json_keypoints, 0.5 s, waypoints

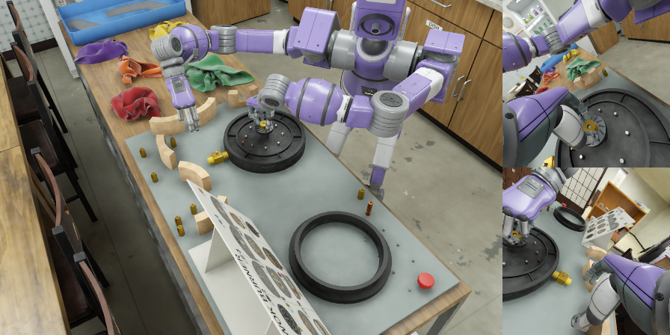R 482 -452 143, 0 0 -100, 71 71 0, 68, tips 15 5 124, 24 88 126, 6 88 125, -10 40 66. L 371 -258 104, 0 0 -100, 58 82 0, 20, tips 22 -29 124, 23 -67 126, 5 -61 124, -10 -42 57. Base. Camera 1280 175 967, -61 -32 -73, -43 90 -4
{"right": {"points": [482.4, -451.8, 263.3, 450.9, -482.9, 143.4, 513.0, -420.9, 143.2], "thumb": [14.9, 5.2, 124.2], "index": [23.5, 88.1, 125.7], "middle": [6.4, 88.0, 124.8], "ring": [-10.3, 40.3, 65.5]}, "left": {"points": [371.1, -258.0, 223.9, 382.5, -241.4, 103.9, 359.6, -273.8, 103.8], "thumb": [21.5, -29.0, 124.2], "index": [23.3, -66.6, 125.8], "middle": [5.3, -60.7, 124.3], "ring": [-10.1, -42.4, 57.0]}, "base": [0.0, 0.0, 0.000]}

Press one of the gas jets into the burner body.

{"right": {"points": [482.4, -451.8, 263.6, 450.4, -482.9, 143.9, 512.2, -420.3, 143.4], "thumb": [15.0, 5.9, 124.2], "index": [24.5, 87.7, 125.6], "middle": [6.3, 87.6, 124.8], "ring": [-10.4, 40.6, 64.9]}, "left": {"points": [368.7, -257.1, 224.0, 383.8, -233.3, 104.2, 354.2, -278.9, 103.8], "thumb": [17.2, -22.0, 124.2], "index": [23.0, -71.5, 125.2], "middle": [6.1, -71.7, 125.5], "ring": [-10.1, -40.9, 61.9]}, "base": [-0.1, 0.1, 0.000]}
